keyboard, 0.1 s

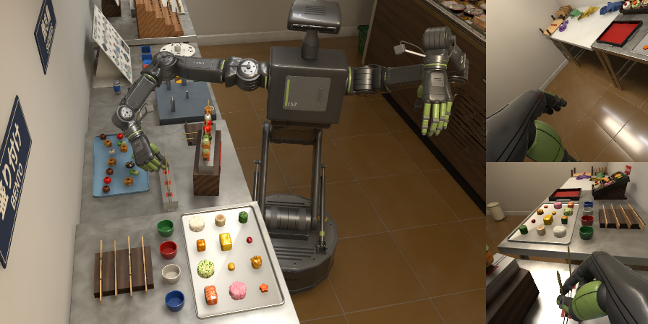R -234 1048 1262, 63 77 7, 10 1 -100, 0, tips 15 38 124, 16 53 125, 6 44 69, -10 41 62, -21 40 56. L 532 730 1118, 0 100 0, 6 0 100, 96, tips 15 12 123, 21 -106 124, 4 -106 125, -13 -107 122, -28 -104 102. Base. Camera 1161, 2 63 78, 100 -3 0

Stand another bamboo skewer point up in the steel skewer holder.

R> f5
